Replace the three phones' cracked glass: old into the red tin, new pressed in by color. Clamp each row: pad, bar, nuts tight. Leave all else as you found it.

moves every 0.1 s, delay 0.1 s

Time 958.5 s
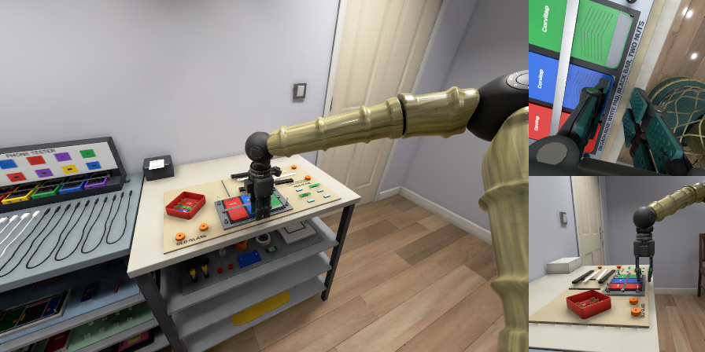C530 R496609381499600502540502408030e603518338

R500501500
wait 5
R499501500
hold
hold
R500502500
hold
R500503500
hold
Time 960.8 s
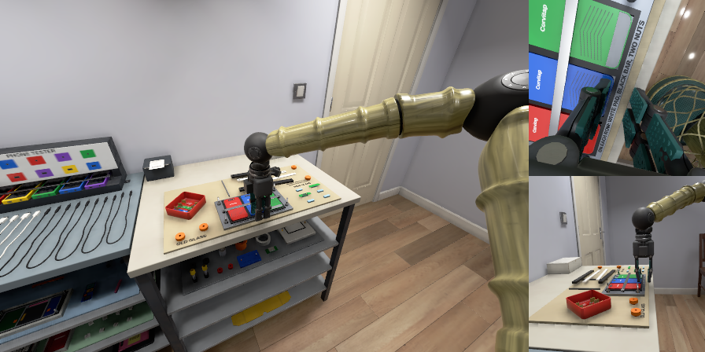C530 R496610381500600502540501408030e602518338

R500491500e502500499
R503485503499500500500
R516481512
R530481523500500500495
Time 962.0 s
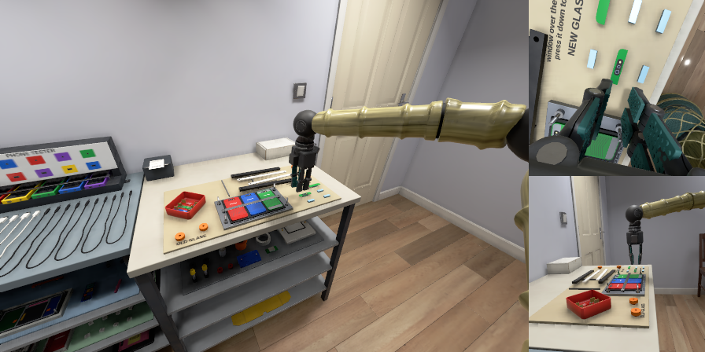C530 R536601411499600500540500408025e623526331

R513511511
R504510503
R500505500
hold
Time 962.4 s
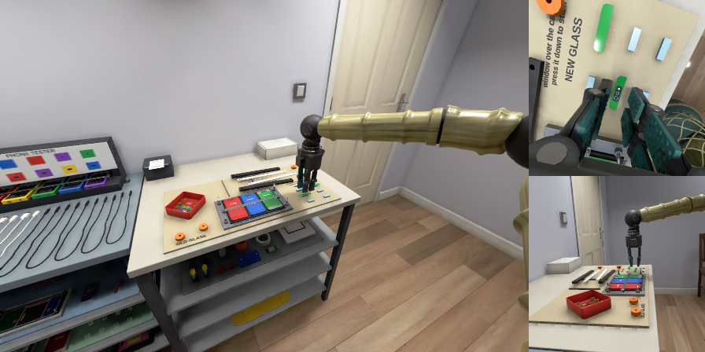C530 R541606415500600500540500408025e625530332

R499500500500500500500
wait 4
R500508500
R501515500
R501517500
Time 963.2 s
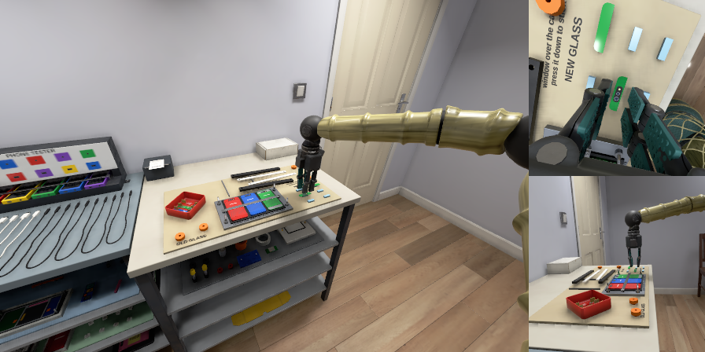C530 R541607415500600500540500408025e625530332

R501513499
R500507499
hold
hold
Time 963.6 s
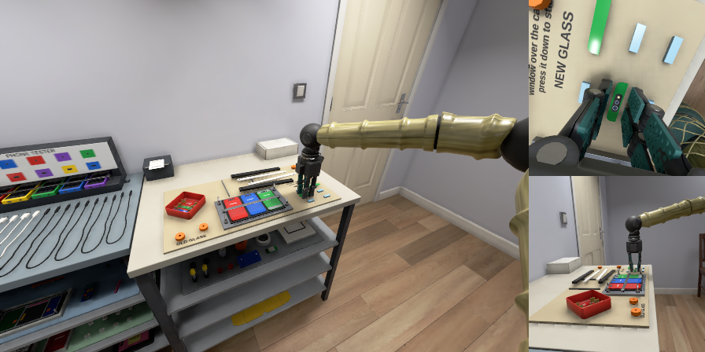C530 R541613415500600500540500408025e625532333

R499499500500500500487
hold
hold
R500500500
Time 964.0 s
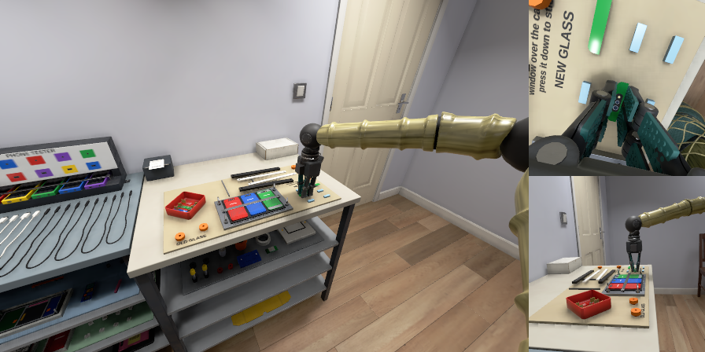C530 R541613415500600500540500408013e625532333

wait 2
R500494500
R498486500e500497498
R491474500e495492499
R482469500e488488502
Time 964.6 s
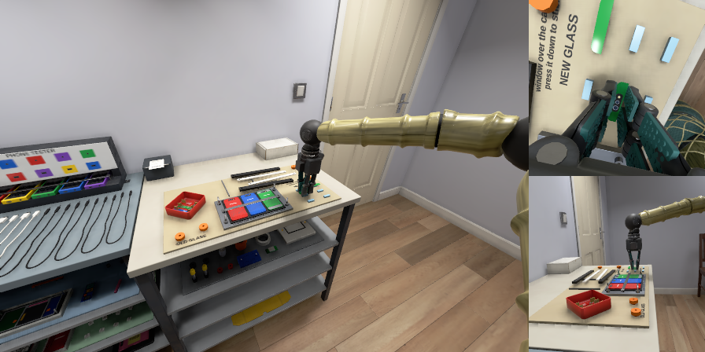C530 R541609415500600500540500408013e625531332

R465474500e476486509
R450485501e464488517
R442495502e458491520
R442499501e458495520
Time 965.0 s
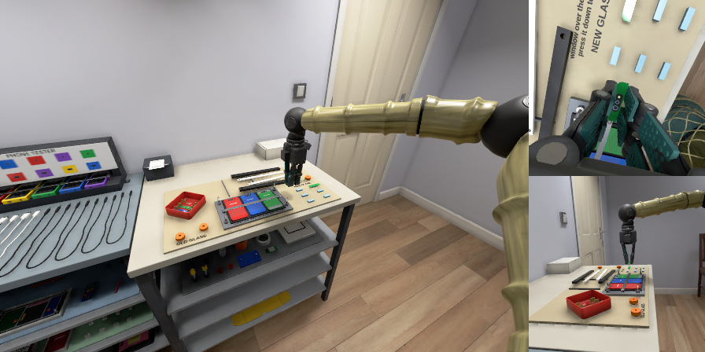C530 R524600416500600500540500408013e615526336

R449503501e462498518
R456506501e467500515
R468512500e476503512
R480516500e485506509
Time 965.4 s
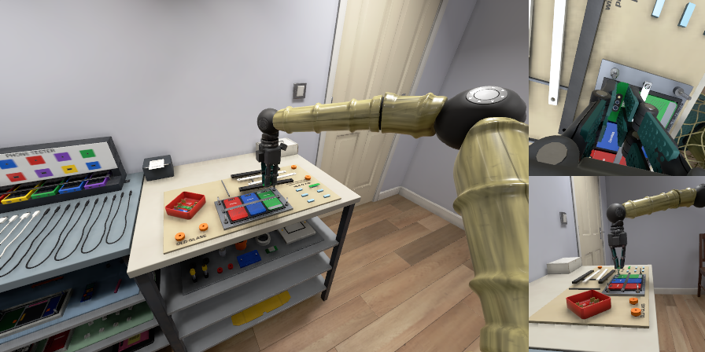C530 R503601416500600500540499408013e598524344

R491515500
R497511500
R500505500
hold
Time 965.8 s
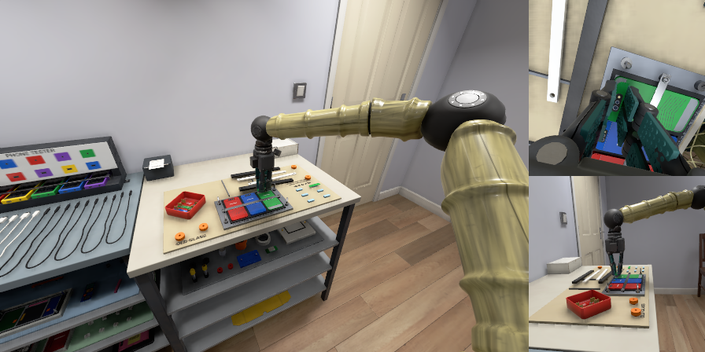C530 R499607417500600500540500408013e593526347

R500500500
hold
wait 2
R501502500
R501505500
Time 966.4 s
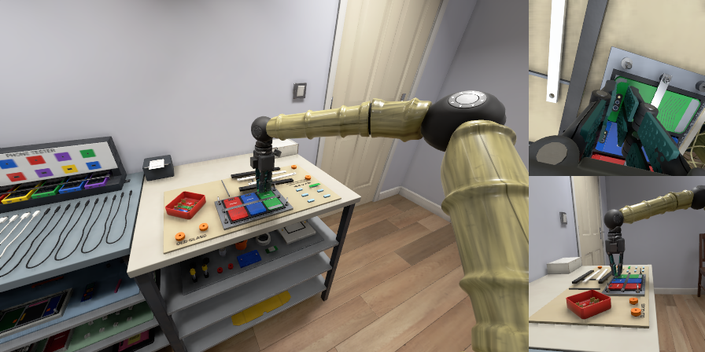C530 R499607417500600500540500408013e594526347

R500506500
R500505500
hold
R500500499500500500516
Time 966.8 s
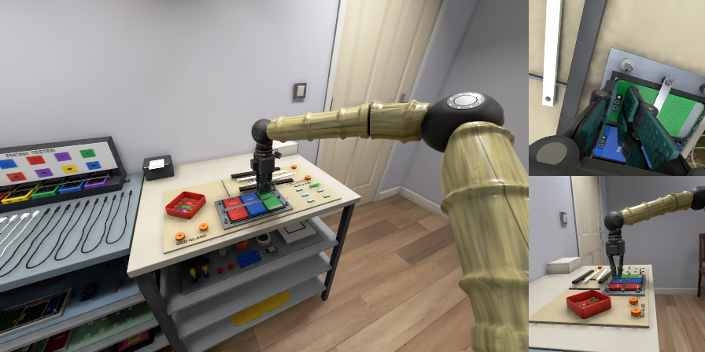C530 R499610417500600500540500408013e594527347

hold
hold
R500501500
hold
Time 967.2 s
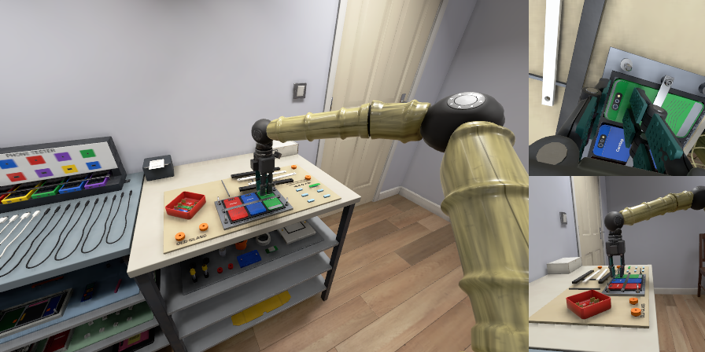C530 R499609416500600500540500408029e594527347

R499502502496500498500
R498502504491500496500
R496503505489500495500
R497504504490500495500e480511511
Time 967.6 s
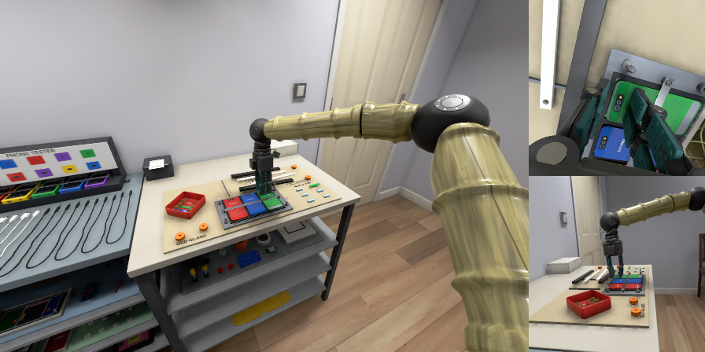C530 R499610418504600491540490409030e590528349

R497503504494500497500
R498502504
R498502504
R497501505
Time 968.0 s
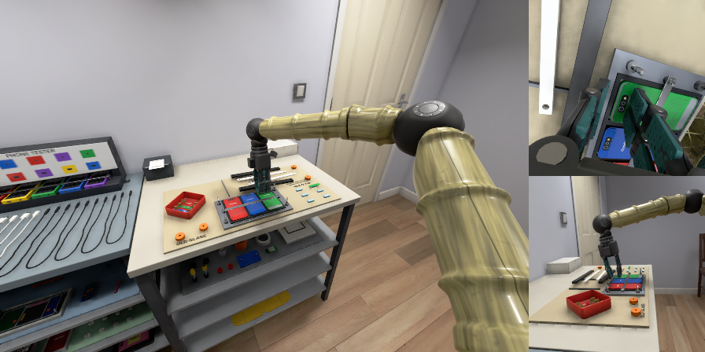C530 R498610419508598483539481410030e583532353

R498499504504500501500
R499498502506500503500
R500496500
R500498500502500501500
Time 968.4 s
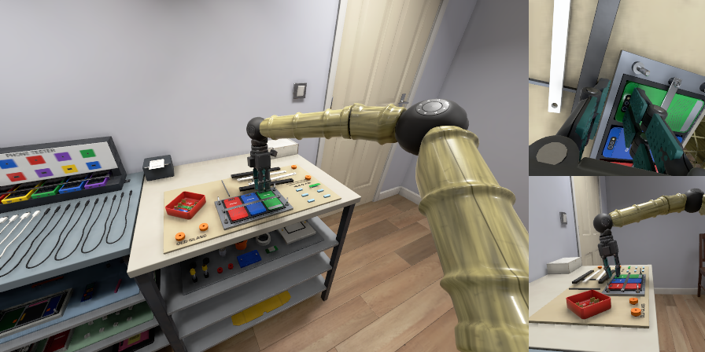C530 R497609421505599488540487409030e584531352

hold
hold
R500499499
hold
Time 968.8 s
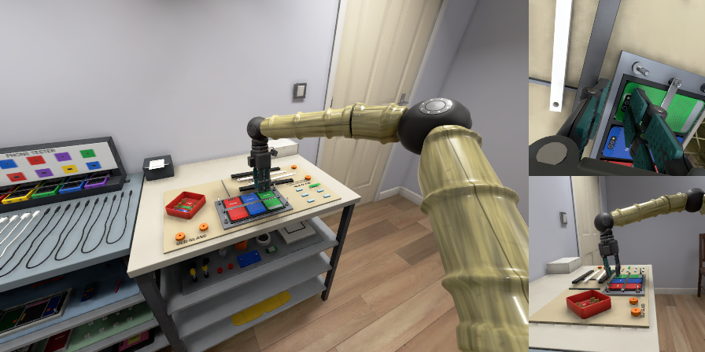C530 R497609421505599489540488409030e585530351

R499499501503500501500
R498499504508500503500
R498499504509500504500
R499499501506500503500
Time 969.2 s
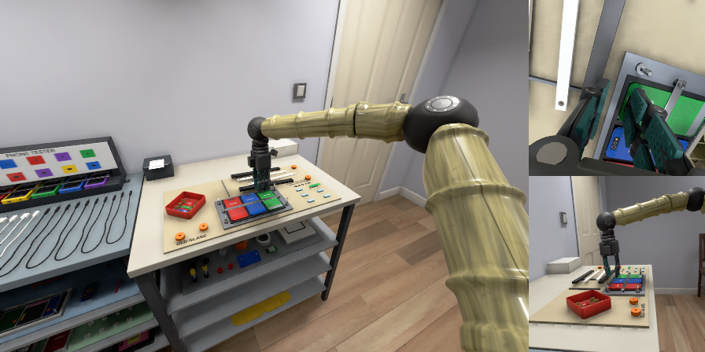C530 R497609421502600496540495409030e587529350

R500500500
R500501500501500501500
R500502500
hold
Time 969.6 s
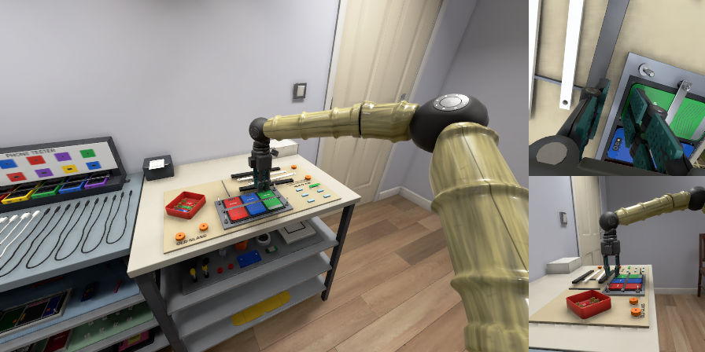C530 R497609422500600500540500408030e589528349

hold
hold
R500501500
hold
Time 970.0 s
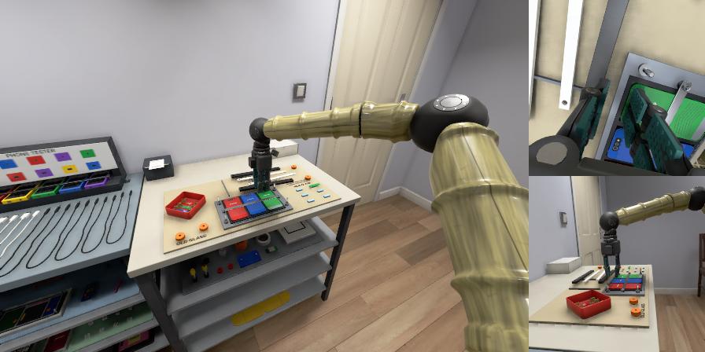C530 R497609422500600500540500408030e589528349

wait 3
R500502500
hold
R500503500
R500504500
R500505500e501504502
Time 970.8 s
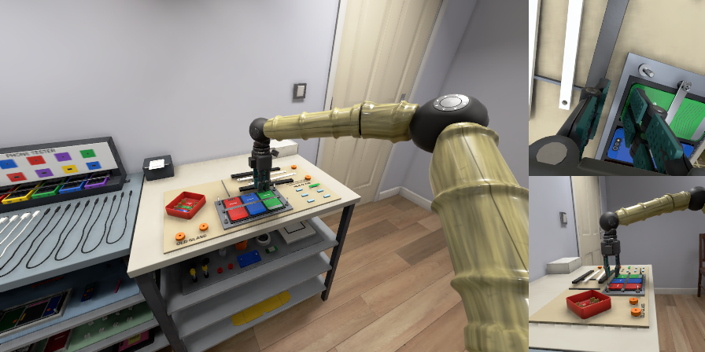C530 R497609422500600500540500408030e589528349

R500506500e502505502
R500508500e501504501
Re501503501
hold
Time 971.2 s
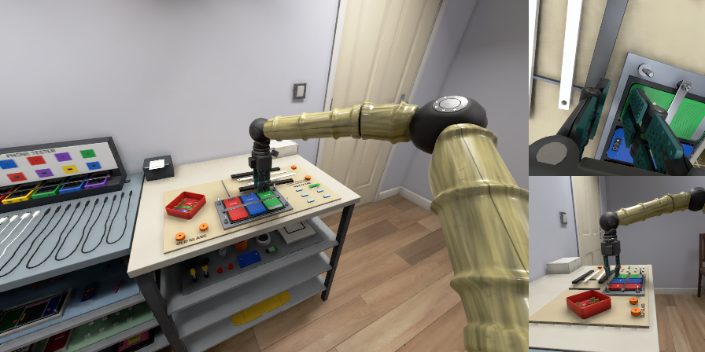C529 R497609422500600500540500408029e589529350

hold
hold
R500503500
R500498500501500500500
R500492501
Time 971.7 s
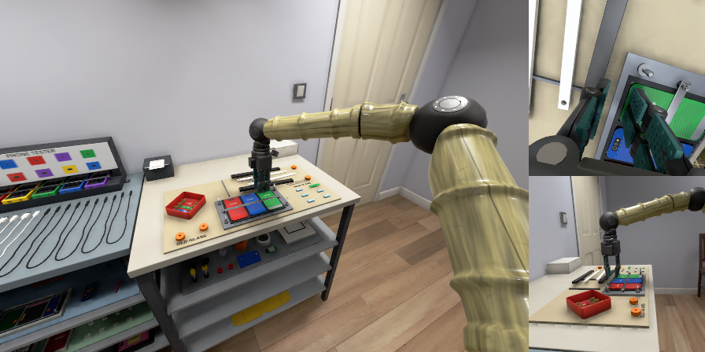C530 R497610421500600500540499408029e589529349

R502485501
R511478502e509494494
R524475504500500500495e517494491
R541481508e527497488
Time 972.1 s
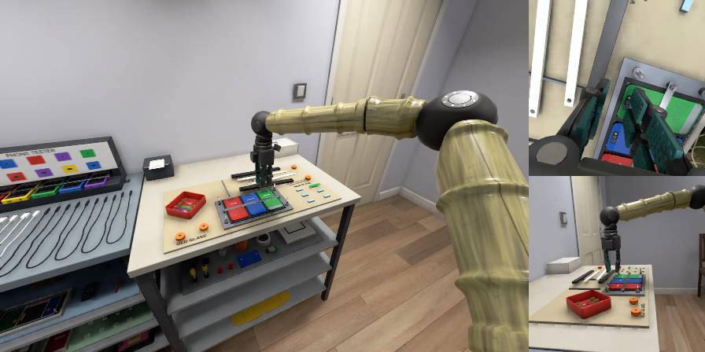C530 R501602422500600500540500408030e591526348

R552490510e533502488
R557498511e536506488
R557500512e534507487
R557500512e532507487
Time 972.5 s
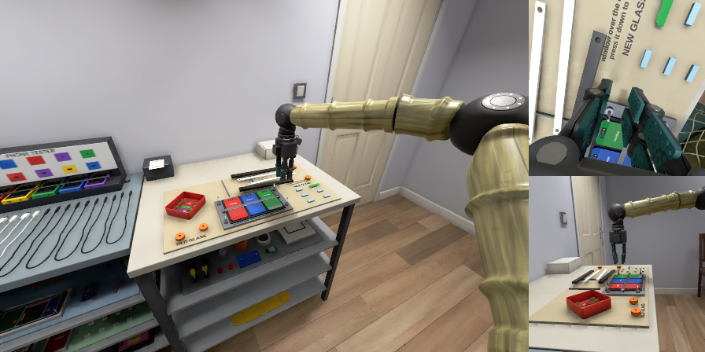C530 R523599427500600500540500408025e605527342

R556500511e530508487
R552502510e526508488
R545505509e522508490
R533511507
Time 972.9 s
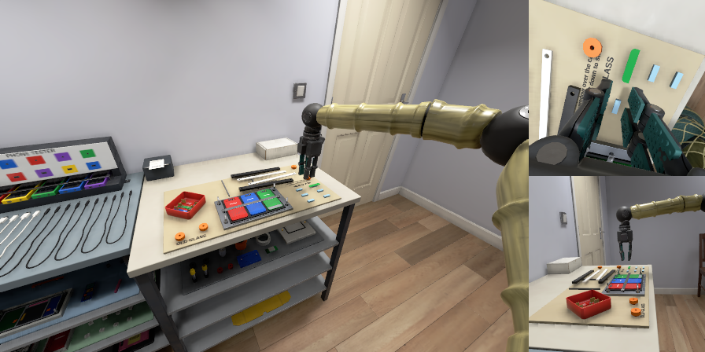C530 R547599431500600500540500408025e618530337

R521517504
R510516502
R502510500
R499504499
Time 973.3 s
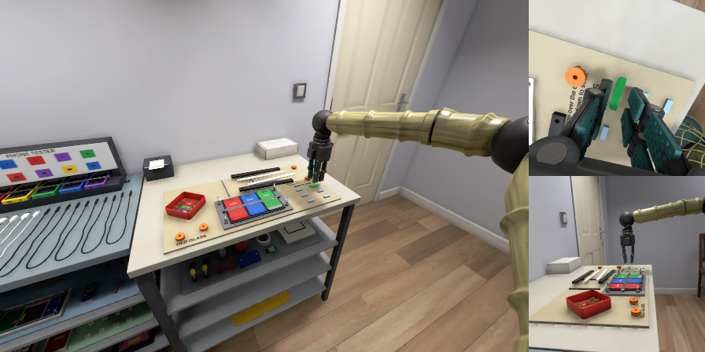C530 R555606433500600500540500408025e623534335

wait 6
R499499500
hold
hold
hold
R499508500
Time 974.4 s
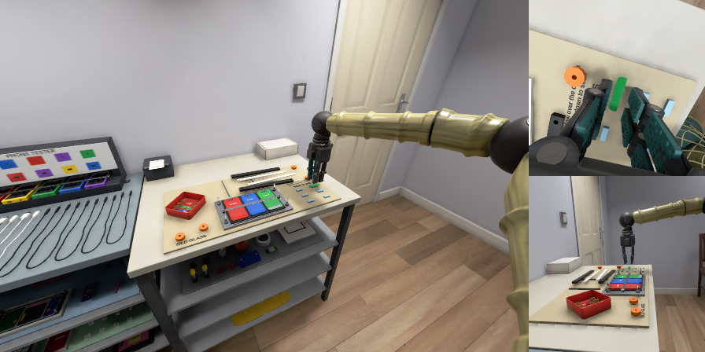C530 R555606433500600500540500408025e623534335

R500515500
R500516500
R500512499e502508502
R500506499
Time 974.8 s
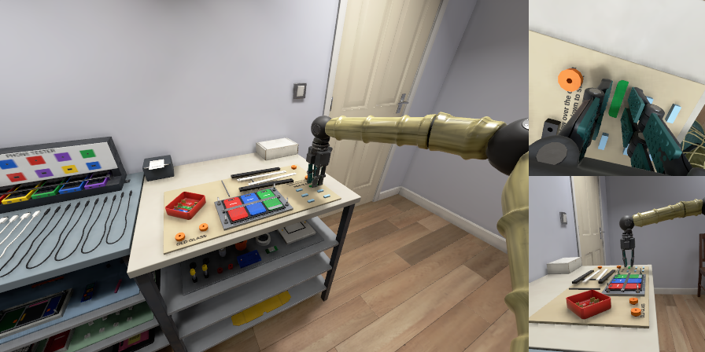C530 R555611433500600500540500408025e623536336

hold
hold
R499500500500500500487
hold
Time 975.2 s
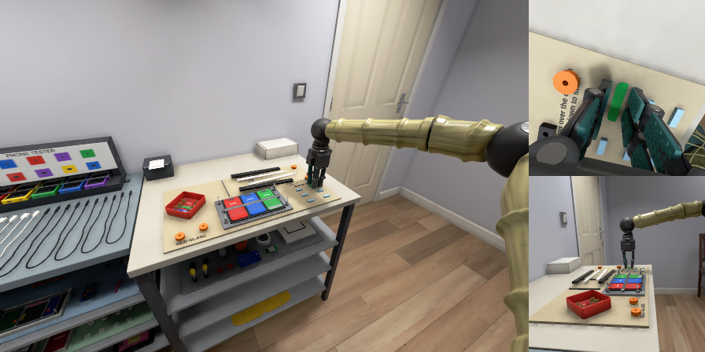C530 R555613433500600500540500408025e623537336

hold
hold
hold
hold
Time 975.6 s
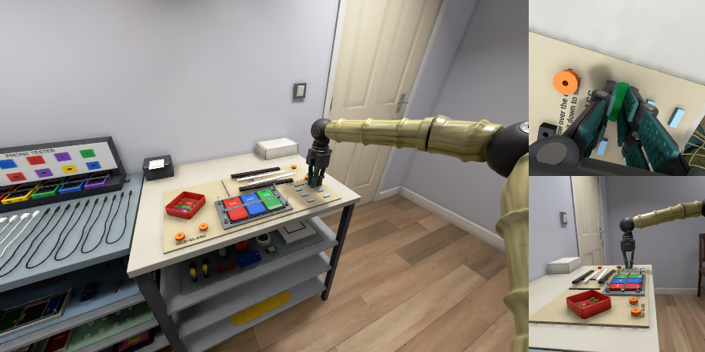C530 R555613433500600500540500408013e623537336

R500493499
R499485499500501500500
R497473497500505500500
R494468495500511500500
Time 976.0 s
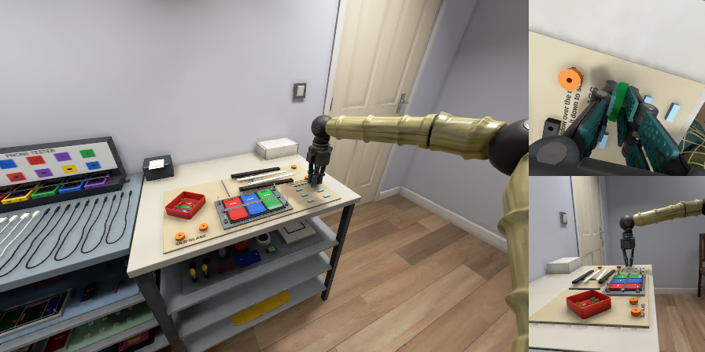C530 R554609433500600500539500408013e623535336

R487477489500525500500e496484495
R480491483500538500500e495485496
R477499481500543500500e493483495
R477500480500544500500e491482495
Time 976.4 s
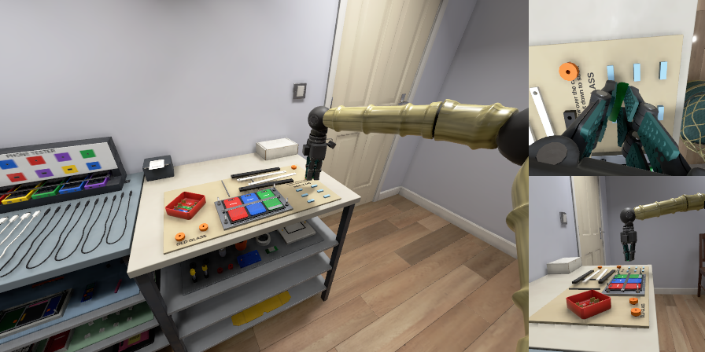C530 R548601427500600500497500400013e621529333

R478499480499544500500e490481495
R478499480499544500500e488480495
R478500480500544500500e487480495
R478500480500544500500e486479494
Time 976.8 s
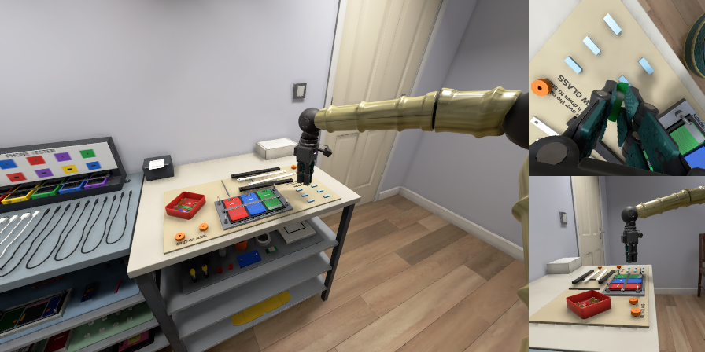C530 R539601419500600500436500423013e617520331

R478499481500544500500e484477494
R477500481500545500500e482477494
R477500480500545500500e480476493
R478499480500544500500e478475491
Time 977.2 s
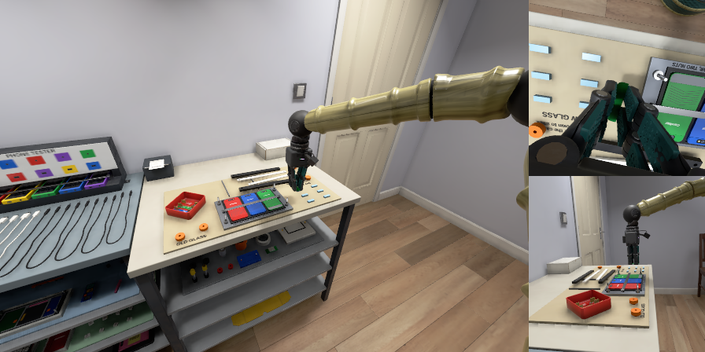C530 R529601410500600501402500480013e610510328

R478499480500544500500e476474490
R478499481500544501500e474474490
R478500481500544501500e471473489
R479500481500544500500e469473488
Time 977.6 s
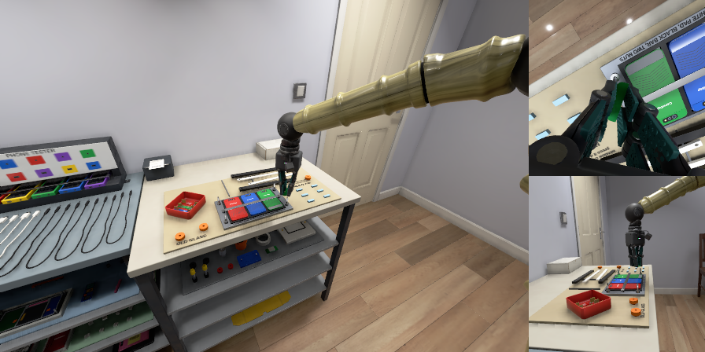C530 R519601402500600501411500545013e599499324

R480500482500541500500e468475488
R482501484500536500500e470479488
R486507488500527500500e476487493
R491514492500517500500
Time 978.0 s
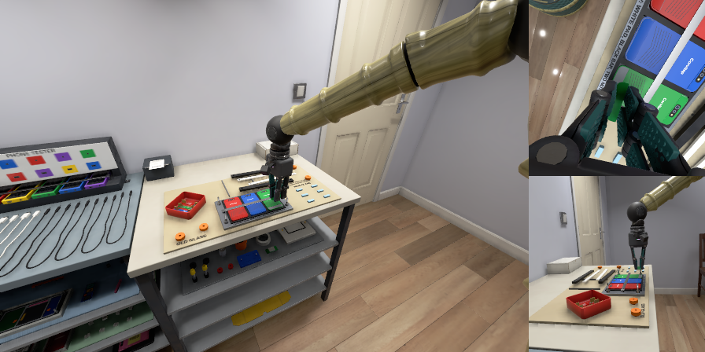C530 R511602395501600501450499587013e586487319

R496515496500508501500
R499511499
R500506500500500500500
hold
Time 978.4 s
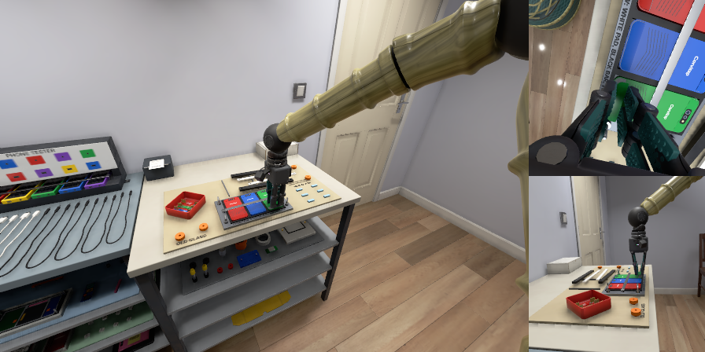C530 R509607393500600501460499592013e580486319

hold
hold
hold
hold
R499503499
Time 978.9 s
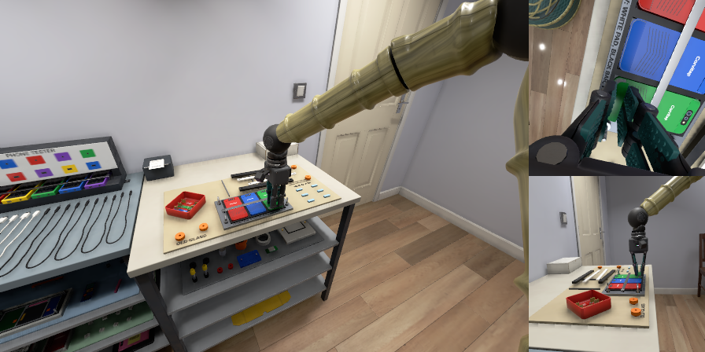C530 R509607393500600501460499592013e580486319

R499507499
hold
R500502500500500500516
hold
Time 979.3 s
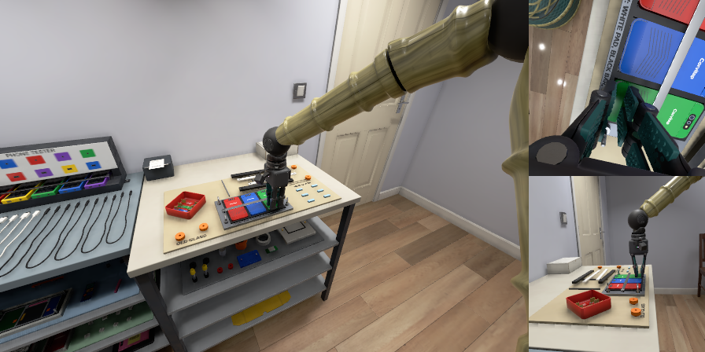C530 R509609393500600501460499592013e579487320

R500500500
hold
hold
R501501498504500502500
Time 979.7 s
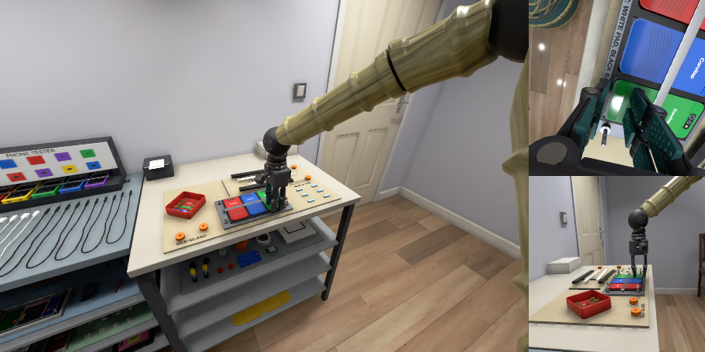C530 R509609393500600501460499592029e580487320

R502502496509500504500
R503503495511500505500e507489485
R502503495510500504500e505490486
R502503496506500502500e502493490
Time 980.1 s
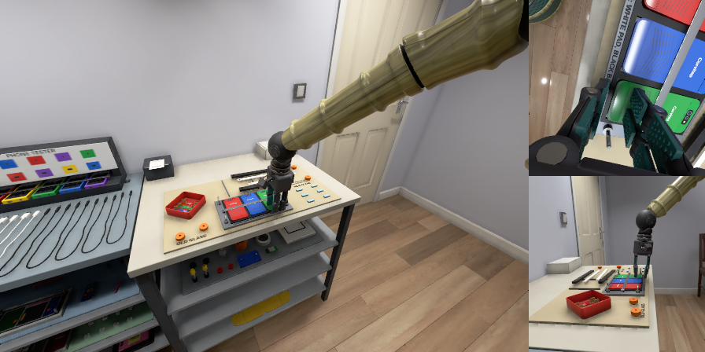C530 R510610392494599514460485591030e582484316

R502502495e500496495
R502502495500500500500e500498497
R502501495499500499500
R502499496497500498500
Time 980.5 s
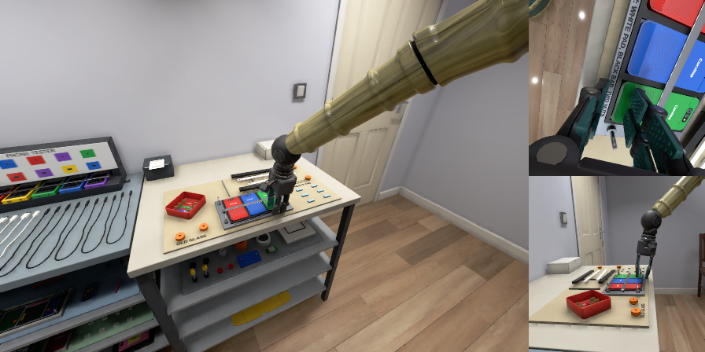C530 R511610390492598518461481590030e583481312

R500497498494500498500
R500497500495500498500
hold
hold
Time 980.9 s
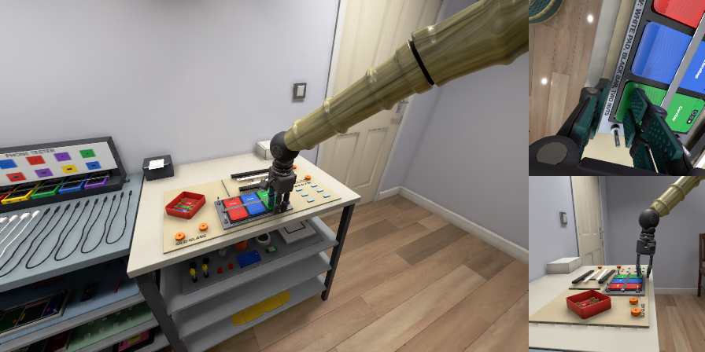C530 R511609389495599512460487591030e583482313

R497500504503500502500
R496501508505500503500
R497503505
R499504501
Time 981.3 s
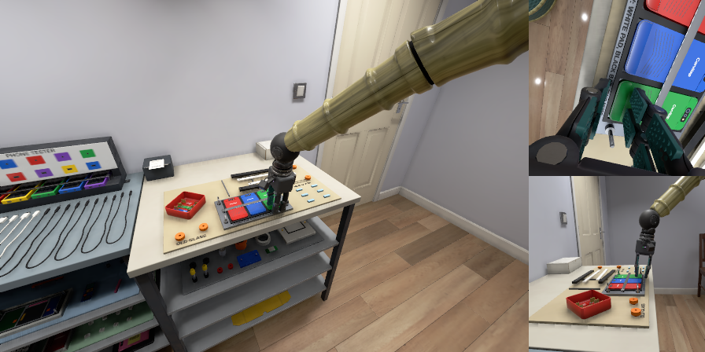C530 R510609391493598516461482590030e583482313

R501503499501500500500
R502502496
R502502495
R502502494499500500500
